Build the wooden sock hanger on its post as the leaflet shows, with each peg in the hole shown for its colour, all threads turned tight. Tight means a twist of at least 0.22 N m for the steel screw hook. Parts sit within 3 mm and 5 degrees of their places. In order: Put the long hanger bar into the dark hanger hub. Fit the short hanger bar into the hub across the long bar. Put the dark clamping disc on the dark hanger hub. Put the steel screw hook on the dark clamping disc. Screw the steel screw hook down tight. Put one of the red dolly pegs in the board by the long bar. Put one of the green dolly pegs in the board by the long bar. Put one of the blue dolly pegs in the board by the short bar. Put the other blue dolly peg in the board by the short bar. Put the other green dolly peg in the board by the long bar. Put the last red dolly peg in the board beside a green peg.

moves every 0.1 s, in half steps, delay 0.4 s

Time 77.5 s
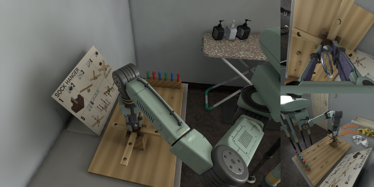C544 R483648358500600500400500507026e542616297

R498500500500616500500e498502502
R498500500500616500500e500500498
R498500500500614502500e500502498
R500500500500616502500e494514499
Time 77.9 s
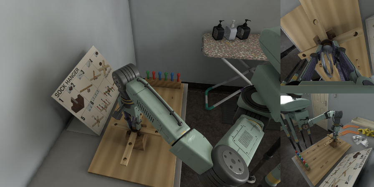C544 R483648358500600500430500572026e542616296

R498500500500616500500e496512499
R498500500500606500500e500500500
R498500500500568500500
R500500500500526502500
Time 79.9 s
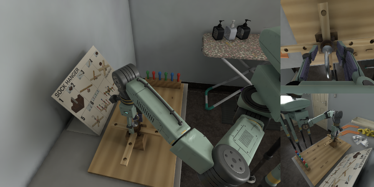C544 R483648358500600500519500598060e543613297

R500500500500392500500e498508498
R500500500500392500500e498506498
R500500500500390500500e498502500
R502500500500390500500e502498500
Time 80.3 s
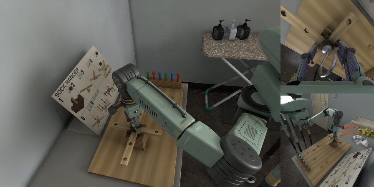C544 R483648358500600500443500582060e547607298

R500500500500390500500e500502500
R500500502500390500500
R500500502500392500500e500500500
R500500500500390500500e500500500
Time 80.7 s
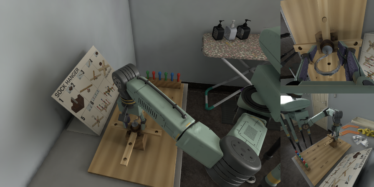C544 R483648358500600500404500526060e546608297

R500500500500390500500e498504498
R500500500500390500500e500498500
R500500502500392500490e502496500
R500500500500390500500e496508499
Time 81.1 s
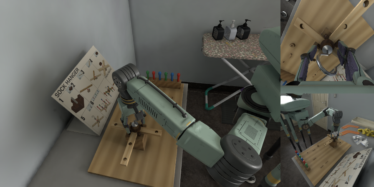C544 R483648358500600500414500450060e547607298

R500500500500396500500
R500500500500434500500
R500498500500476500500
R500500500500496500500
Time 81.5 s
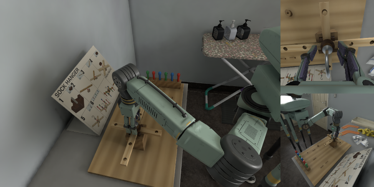C544 R483648359500600500485500401055e546607298

R498502500500500500460
R500500500500500500460
R500500500500500500460
R500500500500500500460
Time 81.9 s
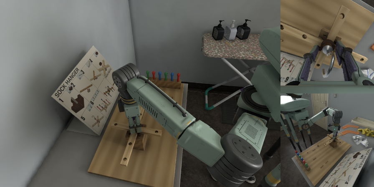C544 R483648359500600500515500401050e547607298

R500500500500500500462
hold
hold
hold
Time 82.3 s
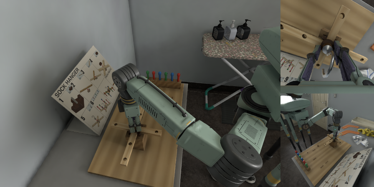C544 R483648358500600500515500401034e547607298

hold
hold
R500500500500508500500
R500500500500544500500
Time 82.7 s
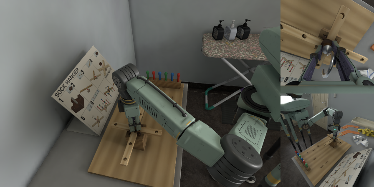C544 R483648358500600500515500401026e547607298

R502500500500584500500
R502500500500606500500e481538494
R500500500500610500500
R500500500500610500500e482534498
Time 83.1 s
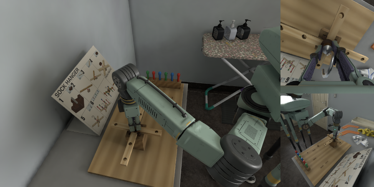C544 R483648358500600500503500400026e546608297

R500500500500610500500e496508499
R500500500500612500500e500500500
R500500498500608500500e504492501
R500500498500608500500e500500500
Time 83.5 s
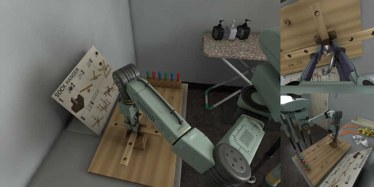C544 R483648359500600500439500420026e543615296

R500500498500608500500e502496500
R500500500500610500500e500500500
R500500500500612500500e496506501
R500500500500610500500e500500500
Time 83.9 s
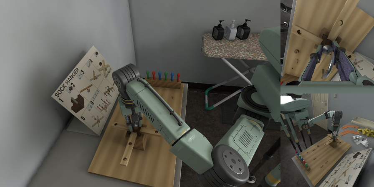C544 R483648358500600500401500488026e542616296

R500500500500610500500e498506500
R500500498500610500500e500500500
R498500500500610500500e500500500
R498500500500608500500e504490501
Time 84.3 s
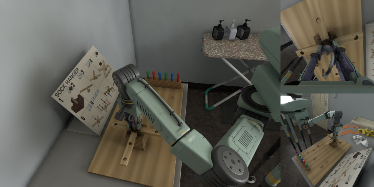C544 R483648358500600500428500570026e542616296

R498500500500610500500e500500500
R500500500500608500500
R500500500500604500500e485528501
R500500500500566500500
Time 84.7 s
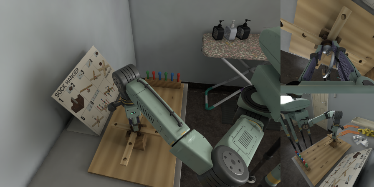C544 R483649358500600500491500600026e542616296

R500500500500526500500
hold
hold
R500500500500500500516
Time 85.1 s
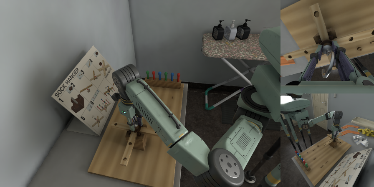C544 R483649358500600500560500580026e540619296

hold
hold
hold
hold
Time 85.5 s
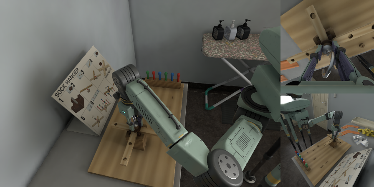C544 R483649358500600500564500577026e540620296

hold
R500500500500492500518
R500500500500454500500e508484500
R500500500500412500500
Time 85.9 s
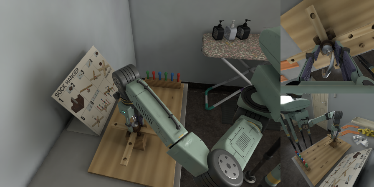C544 R483649358500600500564500577042e540620296

R500500500500388500500e518464500
R500500500500384500500
R500500500500386500500e522460503
R500500500500384500500
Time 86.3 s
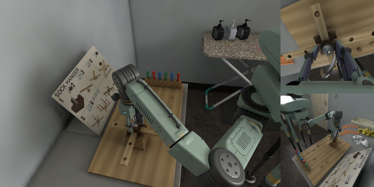C544 R483649358500600500536500593055e541618296

R500498500500384500500
R502498500500386500500e508486500
R500500500500384500500e502498498
R500500500500386500500e502500498
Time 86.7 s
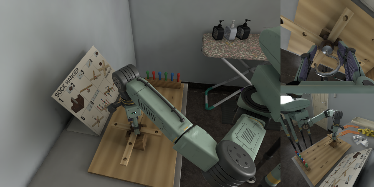C544 R483649358500600500464500593060e544612297

R500500500500386500500e498506500
R500500500500386500500
R500502500500386500500e498502500
R500500500500386500500
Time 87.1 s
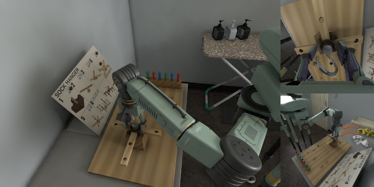C544 R483649358500600500403500525060e547608297

R500500502500386500500e498502500
R500498500500384500500e500500500
R500500500500386500500e498504500
R500500500500386500500e502496500
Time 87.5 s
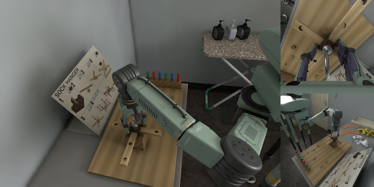C544 R483649358500600500411500455060e547608297

R500500502500386500500e500500500
R500500500500386500500e496506499
R500502500500384500500e498504500
R498500500500382500500e500500500
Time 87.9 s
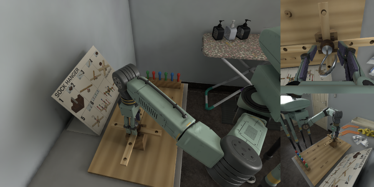C544 R483649358500600500474500403060e547607297

R500500500500384500500e502496500
R500500500500384500500e498506498
R500500498500386500500
R498500500500384500490e500502500
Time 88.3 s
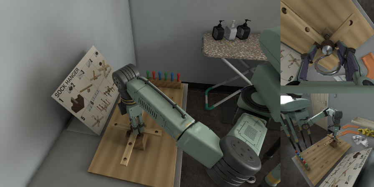C544 R483649358500600500554500416060e546608297

R500498500500384500500
R500500500500390500500
R500500498500430500500
hold
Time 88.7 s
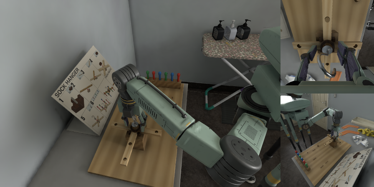C544 R483648358500600500600500494059e547607298

hold
R500500500500500500460
R500500500500500500460
R500500500500500500460
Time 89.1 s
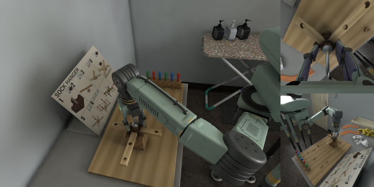C544 R483649358500600500589500545050e548604298

R500500500500502500460
R500500500500500500462
hold
R500500500500500500500
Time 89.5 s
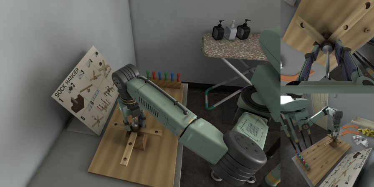C544 R483649358500600500589500545042e548604298

hold
hold
hold
R500500500500508500500
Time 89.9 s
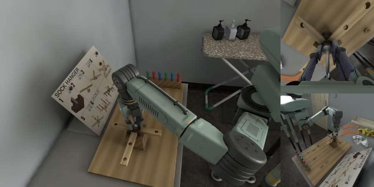C544 R483649358500600500589500545026e548604298

R500500500500546500500
R500500500500588500500
R500500502500610500500e479540493
R500500502500612500500
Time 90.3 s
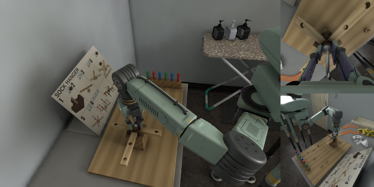C544 R483649358500600500590500543026e548604298

R500500500500616500500e481538496
R500500500500616500500
R500500500500614500500e494510499
R500500500500614500500e500500500
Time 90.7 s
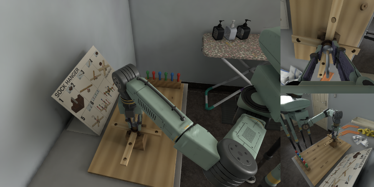C544 R483649358500600500597500474026e544612297

R500500500500612500500e504492501
R500500500500616500500e500502500
R502500500500614500500e500500500
R502500500500616500500e498504500
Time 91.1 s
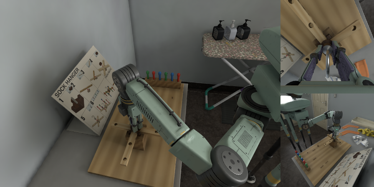C544 R483649358500600500545500411026e542616296

R500500500500614500500e502496500
R500500500500614500500e500498500
R500500500500616500500e498506500
R500500500500616500500e500500500
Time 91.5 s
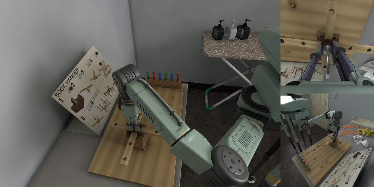C544 R483649359500600500474500403026e542616296

R500500500500616500500e500500500
R500500500500612500500e502496498
R500500500500616500500e500500500
R500500500500614500500e504496499
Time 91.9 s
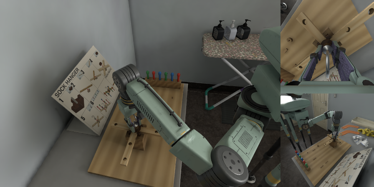C544 R483649359500600500411500455026e542617296

R500500500500616500500e498506500
R500500500500614500500e500500500
R500500500500616500500e498504500
R500500500500614500500e504494499
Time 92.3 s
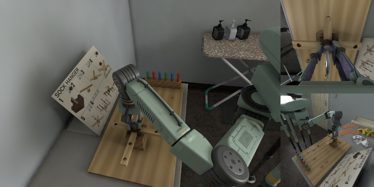C544 R483649358500600500406500535026e542616296

R500500500500590500500e504494499
R500500500500568500500
R500500500500556500500e494512501
R500500500500550500500
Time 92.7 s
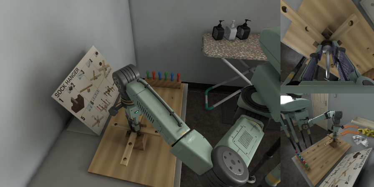C544 R483649358500600500471500596026e542616296

R500500500500534500500
hold
hold
hold
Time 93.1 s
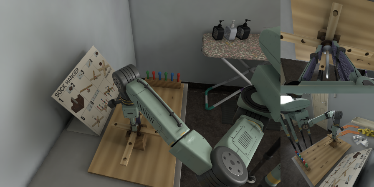C544 R483649358500600500510500599026e542617296

R500500500500502500518
hold
hold
hold
hold
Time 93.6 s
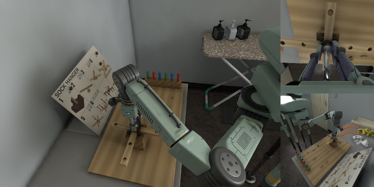C544 R483649358500600500520500598026e541618296

hold
hold
hold
R500480500
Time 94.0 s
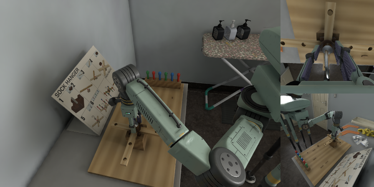C544 R483649358500600500520500598044e541618296

R500456500
R500428500e502460519
R500410502500500500492e502450525
R503400507e501444533
R506406518e503440540
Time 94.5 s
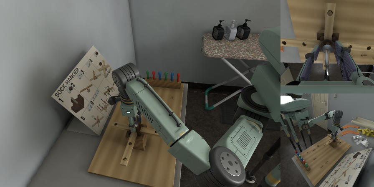C544 R483646358500600500520500598044e541618297

R513448550e497454538
R520492583e485474538
R524522600500502500500e475490537
R526528602e475494539
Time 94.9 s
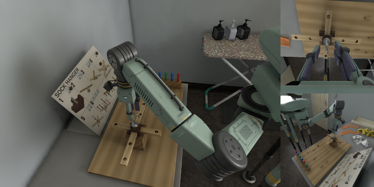C544 R483625360500600500520500598036e541605304

R526528600e472496543
R524528600e470496549
R524530600e469496553
R527530598500502500500
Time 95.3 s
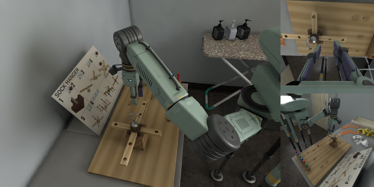C544 R487626376500600500521500598036e538602310

R528528603e455520563
R526528600
R524530602
R524528600502502500500e476504570
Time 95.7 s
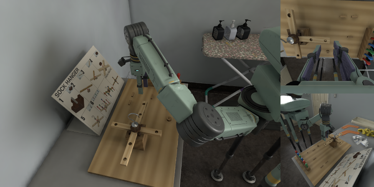C544 R492632397500600499521501598036e532601320

R524528600e481500574
R525528598e484502576
R526528600e477522583
R526528600502502500500e476534589
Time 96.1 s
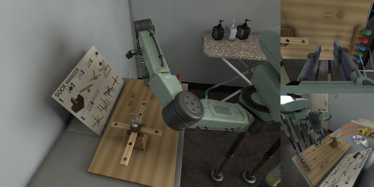C544 R498638421500600499522501597036e522604339

R525530598e484528589
R521528587e495516577
R516526563e498510553
R509524533
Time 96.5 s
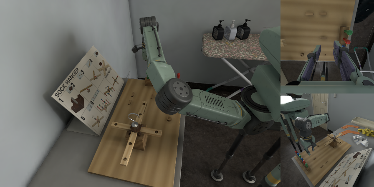C544 R503643440500600499523501597036e519605352

R501516513
hold
hold
hold
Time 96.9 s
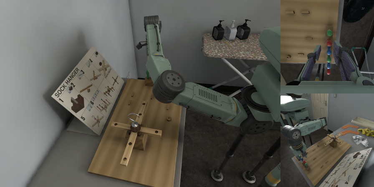C544 R507650456500600500524500597036e517610369

R500514500500500500494
R500530500
R498536500
R498530500
R500518498
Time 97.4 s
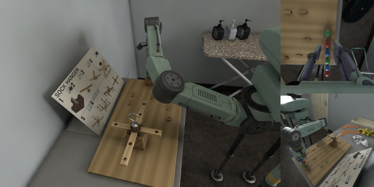C544 R507651457500600500524500597036e517611369

hold
hold
R500500502500500500470
hold
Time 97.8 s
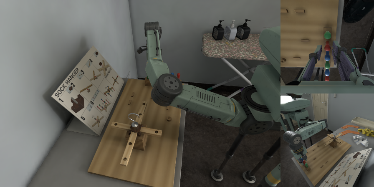C544 R507658457500600500524500597030e515614368

R500500500
hold
hold
hold
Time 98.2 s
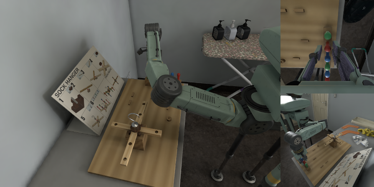C544 R507658457500600500524500597025e515614368

hold
hold
hold
hold
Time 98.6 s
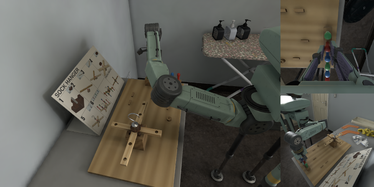C544 R507658456500600500524500597016e515614368

R500478500e508482502
R500452500
R500424498
R496410491e519464506
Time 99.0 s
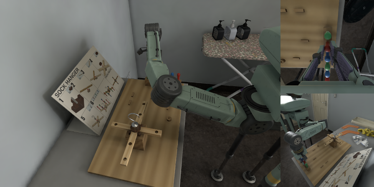C544 R507658456500600500524500597016e515614368

R482420461e515466479
R469442429e508476446
R458464406e501488424
R457478402e502496420
